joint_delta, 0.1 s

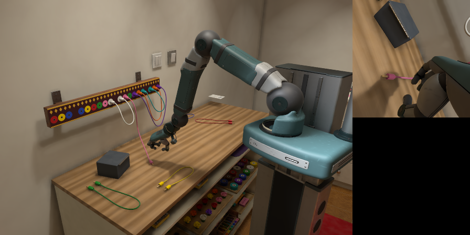R joints 75 55 110 -27 -26, 207 -535 872, -22 -19 -96, 59 -81 2, 16, tips 17 25 107, 17 69 108, 6 43 75. Torso joints 757. Base. Camera 848 432 1506, -57 -74 -37, -79 61 0

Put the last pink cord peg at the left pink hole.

R493535517374356499t500500501i500500500m500500501 B500500500
